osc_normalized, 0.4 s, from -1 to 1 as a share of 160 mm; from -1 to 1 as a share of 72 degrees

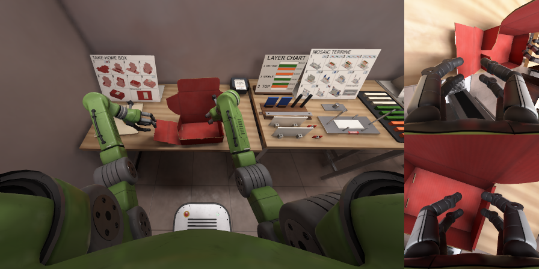R 608 -72 111, 40 13 -91, 40 -91 5, 34, tips 18 -25 147, 18 25 146, -18 26 147, -18 -25 147. L 539 277 136, 19 -53 -82, 6 -83 55, 30, tips 19 23 146, 18 -23 147, -18 -24 147, -18 23 146. Base. Head 0 57. Camera 103 1 726, 54 0 -84, 0 -100 0

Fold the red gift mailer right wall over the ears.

[0.120, -0.181, -0.084, 0.095, -0.264, -0.235, 0.45, 0.000, 0.000, 0.000, 0.000, 0.000, 0.000, 0.000, 0.000, 0.000, 0.000, 0.000, 0.000, -0.001, 0.002, -0.003, 0.000, 0.000, 0.000, 0.52, 0.000, 0.000, 0.000, 0.000, 0.000, 0.000, 0.000, 0.000, 0.000, 0.000, 0.000, 0.000, 0.000, 0.000, 0.000, 0.000, 0.000]
